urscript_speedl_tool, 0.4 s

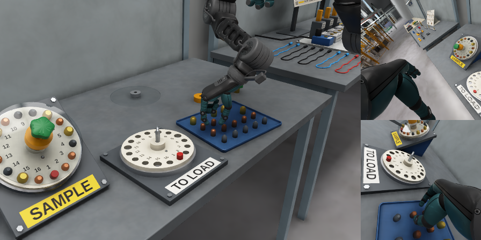R 104 453 855, 0 100 0, -100 0 -3, 14, tips 15 27 124, 15 68 126, 6 43 73, -10 40 66. L 157 71 589, 0 100 0, 68 0 73, 96, tips 15 12 123, 21 -106 124, 4 -106 125, -13 -107 122. Base. Camera 507, 1 47 88, 100 -1 0

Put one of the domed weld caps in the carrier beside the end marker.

speedl(in_tool([0.001, -0.003, 0.004, 0.00, 0.00, 0.00]), a=5) # right
rq_move(218) # right
set_thumb([0.000, 0.000, 0.000]) # right
set_index([0.000, 0.000, 0.000]) # right
set_middle([0.000, 0.000, 0.000]) # right
set_ring([0.000, 0.000, 0.000]) # right
speedl(in_tool([0.000, 0.000, 0.000, 0.00, 0.00, 0.00]), a=5) # left
rq_move(0) # left
set_thumb([0.000, 0.000, 0.000]) # left
set_index([0.000, 0.000, 0.000]) # left
set_middle([0.000, 0.000, 0.000]) # left
set_ring([0.000, 0.000, 0.000]) # left
set_base([0.000, 0.000, 0.000])
